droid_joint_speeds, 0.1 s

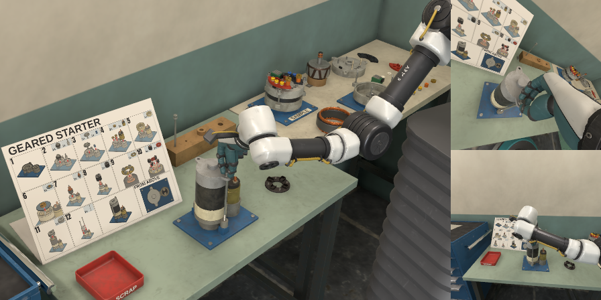R joints 37 -4 68 -42 -108 89, 523 -301 206, 0 0 -100, -16 -99 0, 1, tips 13 37 124, 24 58 125, 6 50 123, -9 43 56, -22 42 51. Torso joints 449. Base. Camera 1197 760 1107, -44 -71 -56, -86 50 5

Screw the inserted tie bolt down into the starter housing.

[-0.18, -0.01, 0.28, -0.08, 0.25, -0.49, 0.91, -0.002, -0.024, 0.001, 0.003, 0.010, -0.003, 0.000, 0.015, 0.006, 0.000, 0.000, 0.000, 0.000, 0.000, 0.000, 0.000, 0.000, 0.000, 0.00]
